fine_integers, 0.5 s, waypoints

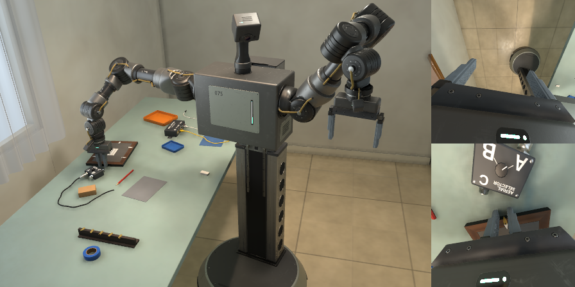R 212 -689 20, 0 0 -100, 36 -93 0, 18. L 385 502 497, 0 0 -100, 0 -100 0, 110. Base. Camera 1454 713 1048, -75 -46 -47, -50 87 -5
21245,-68883,1951,30835,5796,-40,1830,38514,50217,49659,-31415,1,6,11000,0,0,0

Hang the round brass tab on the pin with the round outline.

24190,-66505,6861,30876,5538,-20,1830,38520,50238,49650,-31416,0,4,11000,3,0,-5
